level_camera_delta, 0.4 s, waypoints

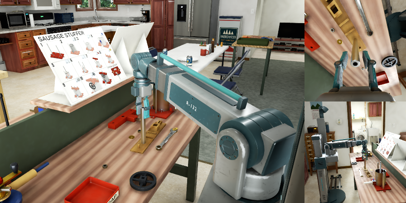R -43 445 990, 0 100 0, 61 0 -79, 42. Base. Camera 603, 0 37 93, 100 0 0

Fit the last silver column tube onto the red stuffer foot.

R500503500499500501470
